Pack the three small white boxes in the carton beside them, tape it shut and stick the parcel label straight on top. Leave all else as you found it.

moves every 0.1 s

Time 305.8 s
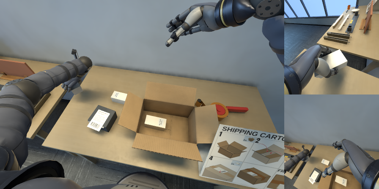C553 R517552346425566507517509598096t515488623i521606624m504606625r487607622l472604602e606567288 L388654387477591534583500556050t516484624i521418625m504420625r487421622l472412609e401584313 E512553

L499500499500501500500
hold
hold
hold
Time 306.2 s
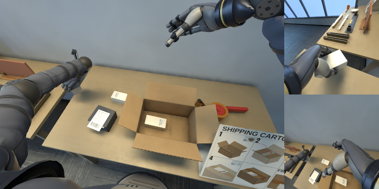C553 R517552346425566507517509598096t515488623i521606624m504606625r487607622l472604602e606568288 L388654387477591534583500555050t516484624i521418625m504420625r487421622l472412609e401584312 E512553

L500499500
L503491499500504500500t499462488i500523496r501504500l500499500
L509473496500511500500
L514459492500516500500
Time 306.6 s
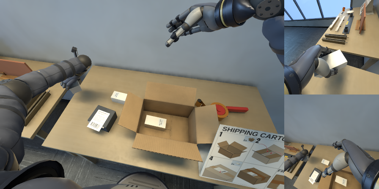C553 R517552345425566507517509598096t515488623i521606624m504606625r487607622l472604602e606568287 L390647386481591536589500546050t515484624i521418625m504420626r488420622l472410609e397582310 E512553

L516454491500518500500
L518457492500519500500
L520462492500519500500e479479488
L524467490500518500500
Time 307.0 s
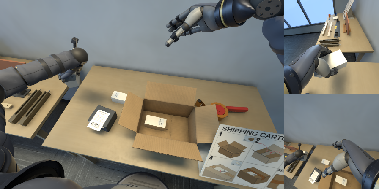C553 R517552346425566507517509598096t515488623i521606624m504606625r487607622l472604602e606568288 L399629383491591540598501520050t514483624i521418625m504419626r488420622l472410609e385573304 E512553

L529473488500518500500
L535481486499518499500
L540488484499518499500
L545493482500517500500
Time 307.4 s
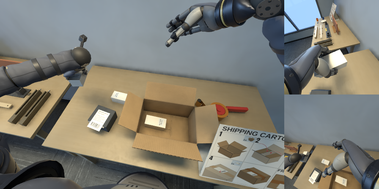C553 R517552346425566507517509598096t515488623i521606624m504606625r487607622l472604602e606568288 L415622376503592540600500493050t514484624i521418625m504419626r488420622l472410609e382570301 E512553

L548497482500517500500t502462488m500513497
L549500481500517500500e507502507
L549500481500517500500e509502509
L549499481500517500500e511504510
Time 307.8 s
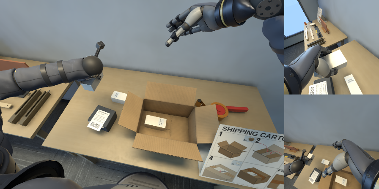C553 R517552345425566507517509598096t515488623i521606624m504606625r487607622l472604602e606567288 L437622368512591539595501468050t515483624i521418625m504420625r488420622l472410609e384571303 E512553

L550500481500517499500e514507511
L549500481500517499500e516507512
L549500480499516500500e518507514
L549499481500516500500e521507515
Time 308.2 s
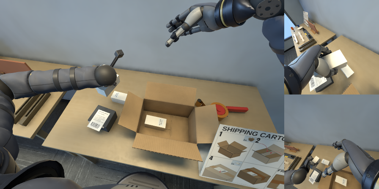C553 R517552346425566507517509598096t515488623i521606624m504606625r487607622l472604602e606568288 L458622360521591534584500446050t515483624i521418625m504420625r488420622l472410609e391574309 E512553

L549499481500516500500e523508515
L549500481500516500500e525508515
L550500481500516500500e528507516
L550500481499516500500t503462488l501501500e529507515
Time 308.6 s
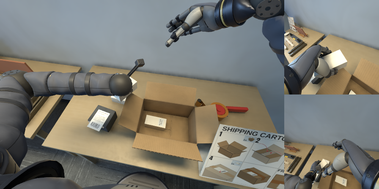C553 R517552346425566507517509598096t515488623i521606624m504606625r487607622l472604602e606567288 L480622352529591528569501428050t515483624i521418625m504420625r488420622l472410609e402578316 E512553

L549499481499516500500e530506514
L549499481500516499500e531504513
L549499481500517499500t503462488r500505499l500503501e532504511
L549499482500517500500e533503510
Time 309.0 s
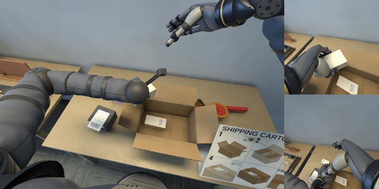C553 R517552346425566507517509598096t515488623i521606624m504606625r487607622l472604602e606568288 L502622344535592520549500413050t515483624i521418625m504420625r488420622l473412609e416580321 E512553

L549500482500517500500e534502509
L550500481500517500500l499500500e535502508
L549500481500517499500e533501506
L547502482500518499500e531501504
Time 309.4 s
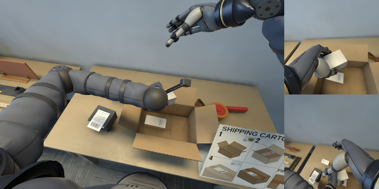C553 R517552346425566507517509598096t515488623i521606624m504606625r487607622l472604602e606568288 L523622336539591510526500403050t516484624i521418625m504420625r488420622l472413610e431581325 E512553

L544506484500518500500e528502502
L541512485500518500500e524504500
L536518487500518499500e518504499
L532525488500518499500
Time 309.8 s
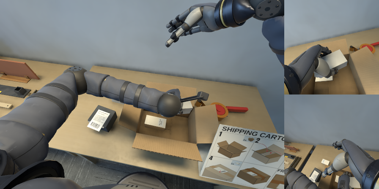C553 R517552346425566507517509598096t515488623i521606624m504606625r487607622l472604602e606567288 L540629329540591500499500400050t516484624i521418625m504420625r488420622l472413610e442582326 E512553

L528531490500518500500
L521528493500515500500
L510515496500508499500
L501503499
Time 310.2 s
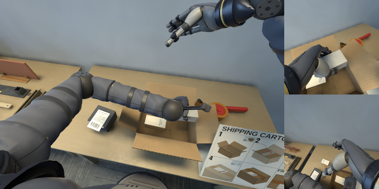C553 R517552345425566507517509598096t515488623i521606624m504606625r487607622l472604602e606567288 L548638326540591493482500402050t516484624i521418625m504420625r488420622l472413610e445586324 E512553

hold
hold
hold
L501509497500503500500
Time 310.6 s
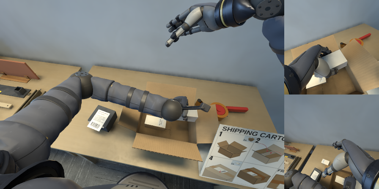C553 R517552346425566507517509598096t515488623i521606624m504606625r487607622l472604602e606567288 L548638326540591493481500402050t516483624i521418625m504420625r488420622l472413610e445586324 E512553

L502520495500506500500e500505498
L501529496500505501500e501509496
L501532498e501514493
L500536499e501518491
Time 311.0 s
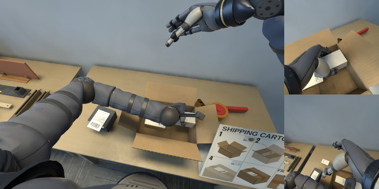C553 R517552346425566507517509598096t515488623i521606624m504606625r487607622l472604602e606567288 L548651325539592490476500403050t516483624i521418625m504420625r488420622l472413610e445591322 E512553

L500537500e501518490
L500536500e502518490
L499535500e503517489
L499534499e503516489
